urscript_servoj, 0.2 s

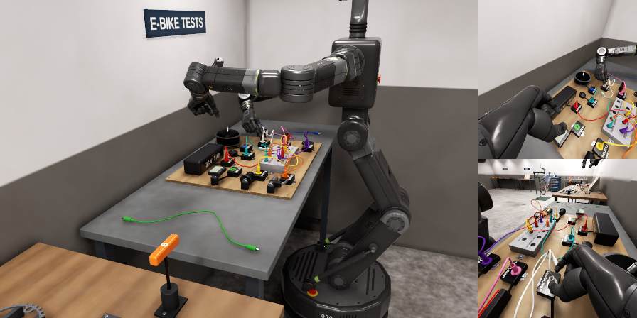R joints 57 24 -67 55 111 -90 -55, 421 -110 898, -57 2 -82, 1 100 2, 10, tips 15 29 124, 15 65 125, 6 43 70, -10 40 65, -22 39 59. L joints 77 76 -74 77 133 -75 -23, 436 397 1114, -29 -50 -82, -86 51 0, 11, tips 15 -29 125, 15 -66 126, 6 -43 74, -10 -40 66, -22 -39 59. Torso joints 389. Base. Camera -114 1562 1421, 34 -87 -35, -93 -36 -2
servoj([1.0012, 0.4272, -1.1743, 0.9662, 1.9328, -1.5636, -0.9588]) # right
rq_move(228) # right
set_thumb([0.015, 0.029, 0.124]) # right
set_index([0.015, 0.065, 0.125]) # right
set_middle([0.006, 0.043, 0.070]) # right
set_ring([-0.010, 0.040, 0.065]) # right
set_little([-0.022, 0.039, 0.059]) # right
servoj([1.3508, 1.3329, -1.2997, 1.3457, 2.3170, -1.3079, -0.4097]) # left
rq_move(226) # left
set_thumb([0.015, -0.029, 0.125]) # left
set_index([0.015, -0.066, 0.126]) # left
set_middle([0.006, -0.043, 0.074]) # left
set_ring([-0.010, -0.040, 0.066]) # left
set_little([-0.022, -0.039, 0.059]) # left
set_torso([0.389])
set_base([0.000, 0.000, 0.0000])

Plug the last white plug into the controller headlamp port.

servoj([1.0679, 0.4486, -1.1422, 1.0214, 1.9335, -1.5956, -0.8991]) # right
set_thumb([0.016, 0.028, 0.124]) # right
set_middle([0.006, 0.043, 0.072]) # right
set_ring([-0.010, 0.040, 0.066]) # right
set_little([-0.021, 0.040, 0.059]) # right
set_thumb([0.015, -0.028, 0.125]) # left
set_index([0.015, -0.065, 0.125]) # left
set_little([-0.021, -0.039, 0.059]) # left
